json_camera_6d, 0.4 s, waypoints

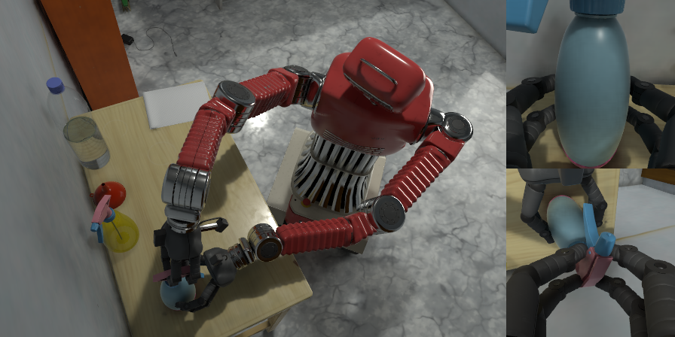R -155 215 810, -18 78 60, 41 62 -67, 10, tips 19 -9 146, 18 17 146, -18 9 146, -18 -17 145. L -180 288 923, -88 46 -9, -45 -79 42, 58, tips 19 38 146, 18 -36 145, -18 -40 146, -18 42 146. Camera 1750, 6 -50 -87
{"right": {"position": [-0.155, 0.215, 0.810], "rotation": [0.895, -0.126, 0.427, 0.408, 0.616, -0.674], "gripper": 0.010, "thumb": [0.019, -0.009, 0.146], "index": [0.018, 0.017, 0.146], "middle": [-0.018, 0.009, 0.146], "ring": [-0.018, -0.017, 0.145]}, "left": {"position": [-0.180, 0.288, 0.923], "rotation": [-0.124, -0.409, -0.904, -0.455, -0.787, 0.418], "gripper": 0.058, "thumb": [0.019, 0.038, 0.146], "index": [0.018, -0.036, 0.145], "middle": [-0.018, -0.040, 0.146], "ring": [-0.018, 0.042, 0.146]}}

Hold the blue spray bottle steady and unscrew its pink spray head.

{"right": {"position": [-0.156, 0.211, 0.810], "rotation": [0.771, -0.342, 0.538, 0.634, 0.493, -0.596], "gripper": 0.000, "thumb": [0.018, 0.024, 0.122], "index": [0.018, -0.030, 0.112], "middle": [-0.018, -0.035, 0.110], "ring": [-0.018, 0.029, 0.113]}, "left": {"position": [-0.180, 0.287, 0.924], "rotation": [-0.123, -0.409, -0.904, -0.435, -0.797, 0.419], "gripper": 0.043, "thumb": [0.019, 0.003, 0.134], "index": [0.018, 0.014, 0.123], "middle": [-0.018, 0.012, 0.125], "ring": [-0.018, -0.011, 0.125]}}
